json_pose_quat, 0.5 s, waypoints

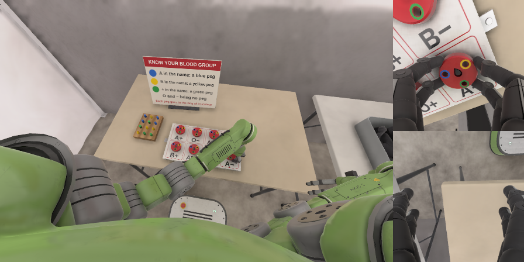R 270 -527 109, 0 0 -100, 1 100 0, 126, tips 18 -74 147, 18 74 147, -18 74 147, -18 -74 147. L 401 -126 32, 0 0 -100, -51 -86 0, 39, tips 19 27 146, 18 -28 146, -18 -28 146, -18 27 145. Base. Camera 97 10 765, 49 8 -87, 16 -99 0
{"right": {"position": [0.270, -0.527, 0.109], "rotation": [0.000, -0.003, -1.000, -0.002], "gripper": 0.126, "thumb": [0.018, -0.074, 0.147], "index": [0.018, 0.074, 0.147], "middle": [-0.018, 0.074, 0.147], "ring": [-0.018, -0.074, 0.147]}, "left": {"position": [0.401, -0.126, 0.032], "rotation": [0.001, 0.965, -0.264, 0.000], "gripper": 0.039, "thumb": [0.019, 0.027, 0.146], "index": [0.018, -0.028, 0.146], "middle": [-0.018, -0.028, 0.146], "ring": [-0.018, 0.027, 0.145]}, "base": [0.000, 0.000, 0.000]}

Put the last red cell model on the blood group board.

{"left": {"position": [0.401, -0.126, 0.031], "gripper": 0.057, "thumb": [0.019, 0.038, 0.146], "index": [0.018, -0.038, 0.146], "middle": [-0.018, -0.038, 0.146], "ring": [-0.018, 0.038, 0.146]}}
